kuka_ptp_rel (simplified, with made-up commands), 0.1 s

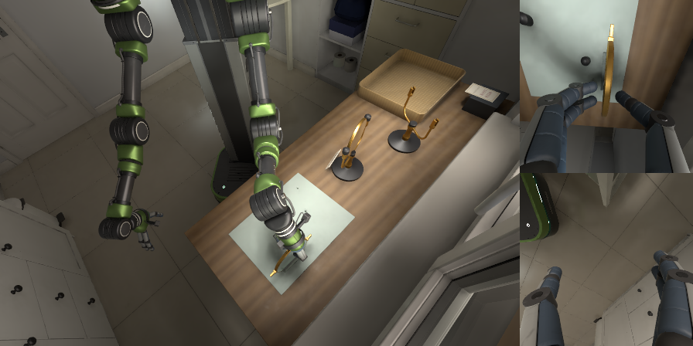R joints -1 51 25 1 -115 1, 647 -213 -10, 0 0 -100, 100 0 0, 126, tips 0 -75 146, 12 74 147, -12 74 147. L joints 9 40 72 -24 -80 -144, 726 372 156, 0 0 -100, 66 75 -1, 25, tips 0 22 145, 12 -21 146, -12 -21 146. Torso joints 566. Base. Camera 948 405 946, -53 -17 -83, -11 98 -13

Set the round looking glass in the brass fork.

L: GRIP(25.7)
